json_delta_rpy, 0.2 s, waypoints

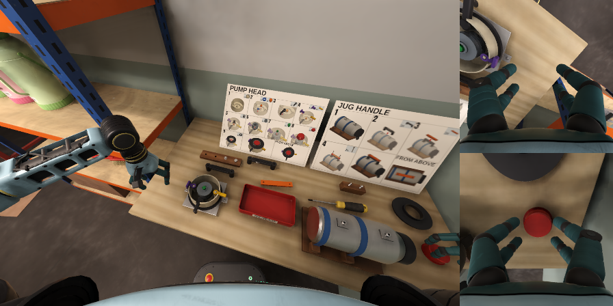R 193 -659 44, 0 1 -100, -29 -96 -1, 50, tips 19 -33 131, 19 33 131, -19 33 131, -19 -33 131. L 399 258 125, 1 0 -100, -23 97 0, 59, tips 19 38 131, 19 -38 131, -19 -38 131, -19 38 131. Base. Camera 128 -1 598, 64 0 -77, 0 -100 0

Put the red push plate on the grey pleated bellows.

{"right": {"position": {"x": 0.3, "y": -1.6, "z": -23.8}, "rotation": {"roll": -0.1, "pitch": 0.0, "yaw": -0.3}, "grip": 0.45, "thumb": {"thumb_x": 0.0, "thumb_y": -0.4, "thumb_z": -0.8}, "index": {"index_x": 0.0, "index_y": -0.2, "index_z": -0.5}, "middle": {"middle_x": 0.0, "middle_y": 0.6, "middle_z": -0.3}, "ring": {"ring_x": 0.0, "ring_y": -0.1, "ring_z": -0.1}}, "left": {"position": {"x": 0.3, "y": -0.3, "z": 0.2}, "grip": 0.54, "thumb": {"thumb_x": 0.0, "thumb_y": 0.2, "thumb_z": 0.0}, "index": {"index_x": 0.0, "index_y": -0.4, "index_z": 0.0}, "middle": {"middle_x": 0.0, "middle_y": -0.4, "middle_z": 0.0}, "ring": {"ring_x": 0.0, "ring_y": 0.3, "ring_z": 0.0}}, "base": {"forward": 0.0, "left": 0.1, "turn_left": 0.0}}
